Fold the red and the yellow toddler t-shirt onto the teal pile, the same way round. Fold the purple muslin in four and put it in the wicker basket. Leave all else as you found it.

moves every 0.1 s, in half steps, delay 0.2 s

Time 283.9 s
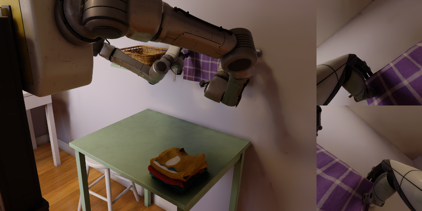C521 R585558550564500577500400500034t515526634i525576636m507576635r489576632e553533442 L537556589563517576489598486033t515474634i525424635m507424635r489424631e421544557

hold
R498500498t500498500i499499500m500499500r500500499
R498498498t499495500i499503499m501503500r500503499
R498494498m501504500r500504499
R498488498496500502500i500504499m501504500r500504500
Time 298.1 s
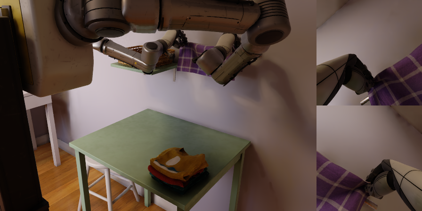C521 R579547541559539571525408530000t518549632i525562635m507561635r489553630e563509422 L530547581558539571475592470000t518455633i521440636m506443635r489442630e410537565

R491468489489500509500t502522489e501464488 L489468491487500509500t503475488
R493472493489500507500t502522489r500499500e501472490 L489472493489500507500t503475488
R493478495490500505500t502522489e501476492 L491478495492500505500t503475488
R494482497494500505500t502522489 L493484495494500505500t503475488
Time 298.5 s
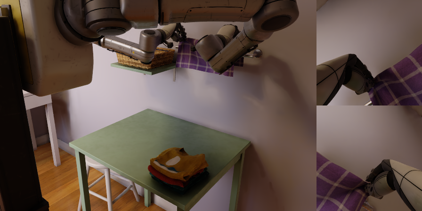C521 R577542538555551566533414539000t518549632i525562635m507561635r489553630e564501418 L528541579555551566467586461000t518455633i521440636m506443635r489442630e409532567

R496488496t502522489 L496490496t503475488
Rt502522489r500501500 Lt503475488
R496496498500500500500t502522489 Lt503475488
Rt502522489 Lt503475488
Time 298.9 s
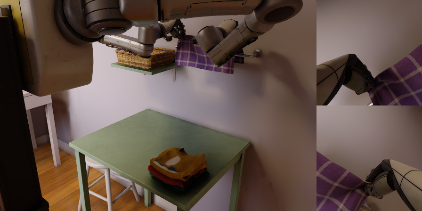C521 R576538537552557563537418544000t518549632i525562635m507561635r489552630e564497416 L527538578552557563463582456000t518455633i521440636m506443635r489442630e408529568

Rt502522489r500499500 Lt503475488
Rt502522489 Lt503475488
Rt502522489 Lt503475488
Rt502522489r500501500 Lt503475488
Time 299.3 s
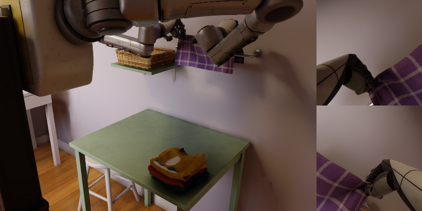C521 R576538537552557563537418544000t518549632i525562635m507561635r489553630e564497416 L527537578552557563463582456000t518455633i521440636m506443635r489442630e409529568

Rt502522489 Lt503475488
Rt502522489 Lt503475488
Rt502522489r500499500 Lt503475488
Rt502522489 Lt503475488
Rt502522489 Lt503475488
R496492496498500500500t502522489r500501500 L496492498498500502500t503475488
R495484494496500502500t502522489 L494486497496500502500t503475488
R493474493494500505500t502522489 L491474495494500505500t503475488
R489466489493500507500t502522489r500499500 L489464491493500507500t503475488
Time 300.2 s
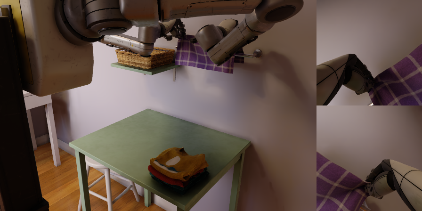C521 R576537537552558563537419545000t518549632i525562635m507561635r489553630e564496416 L527537578552558563463581456000t518455633i521440636m506443634r489442630e409529568

R489460487491500507500t502522489 L487460489493500507500t503475488
R489458487491500507500t502522489 L487460489491500507500t503475488e505470506
R489460487491500509500t502522489r500501500 L487460489489498509500t503475488e507468505
R489462487489500509500t502522489e493456489 L487460487489500509500t503475488e505466506
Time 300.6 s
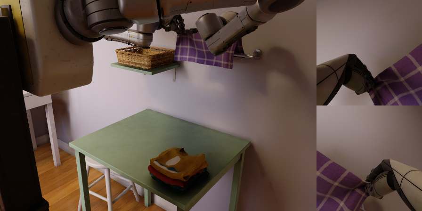C521 R574530535549564559541423549000t518549632i525562635m507561635r489552630e564491413 L525530576549564560459577451000t518455633i521440636m506443634r489442630e408525569

R488466485487500509500t502522489 L484466486487500509500t503475488e501466506
R482470486485498512500t502522489r500499500 L480472484485498512500t503474488e502472504
R482478482483498512500t502522489 L476478481485498514500t503474488e504478502
R480484482483496512500t502522489 L475486477485496514500t503474488i500519492e504480502
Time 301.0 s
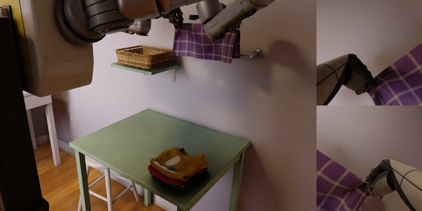C521 R573524532545571554545429554000t518549632i525562635m507561635r489553630e563482409 L523524574545571554455571446000t518455633i521440636m506443634r489442630e408518571

R478490482485496512500t502522489r500501500 L473490477485496512500t503474488
R478492484485496512500t502522489 L473492475485496512500t503474488
R478498486485496510500t502522489 L471496477485494510500t503474488
R478506486487496509500t502522489r500499500 L471508477487494509500t503474488m500508497
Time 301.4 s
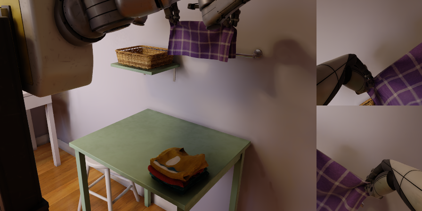C521 R568521528536581546550442564000t518549632i525563635m507561635r489553630e561475405 L517521568536581546449558437000t518455633i522440636m506443634r489442630e409514571

R479514488491494507500t502522489 L472516479491494507500t503474488
R481520490492494505500t502522489 L474522481493494507500t503474488
R481524492492496505500t502522489r500501500 L476524483493494507500t503474488
R483526492492496505500t502522489 L478526484492496505500t503474488
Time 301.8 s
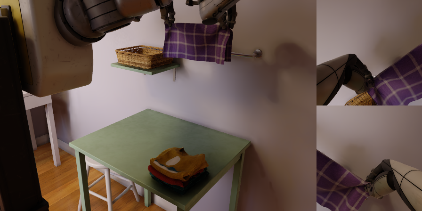C521 R564524525529587540551451571000t518549632i525563635m507561635r489552630e560471403 L511524563529587540449550430000t518455633i522441636m507443635r489442630e410514571

R483526494494496505500t502522489 L478524486494496505500t503474488e496508500
R485522494494498505500t502522489r500499500 L481522490494496505500t503474488
R487516495496498502500t502522489 L485516492t503474488
R490510497t502522489 L487512491496498502500t503474488
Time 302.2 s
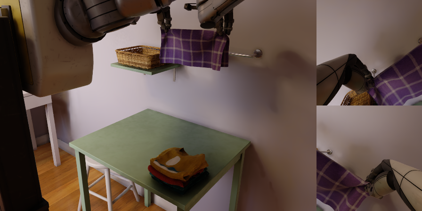C521 R561529524525589537551455574000t518549632i525563635m507561635r489553630e560473403 L508529560525589537449545426000t518455633i522441636m507443635r489442630e409516571

R492506497498498500500t502522489r500501500 L491506495t503474488
Rt502522489 Lt503474488
Rt502522489 Lt503474488
Rt502522489r500499500 Lt503474488
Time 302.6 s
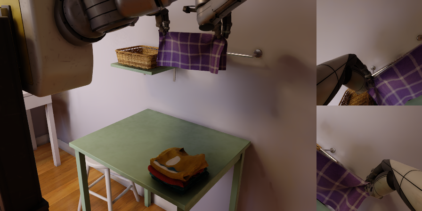C521 R559532523523591535550458576000t518549632i525563635m507561635r489553630e561473403 L505532559523591535450542424000t518455633i522441636m507443635r489442630e409518570

Rt502522489 Lt503474488
Rt502522489 Lt503474488
Rt502522489r500501500 Lt503474488
Rt502522489 Lt503474488
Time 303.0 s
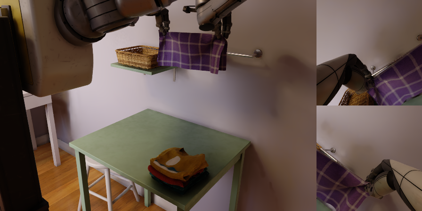C521 R560532523523591535550458576000t518549632i525563635m507561635r489552630e560473403 L505532559523591535450542424000t518455633i522441636m507443635r489442630e409518570

Rt502522489 Lt503474488
Rt502522489r500499500 Lt503474488
Rt502522489 Lt503474488
Rt502522489 Lt503474488
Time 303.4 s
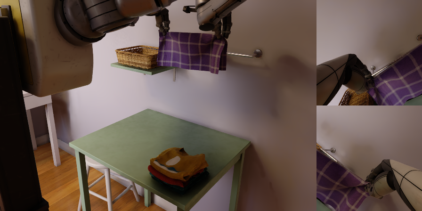C521 R560532523523591535550458576000t518549632i525563635m507561635r489553630e560473403 L506532559523591535450542424000t518455633i522441636m507443635r489442630e409518570

Rt502522489r500501500 Lt503474488
Rt502522489 Lt503474488
Rt502522489 Lt503474488
Rt502522489r500499500e508526501 Lt503474488
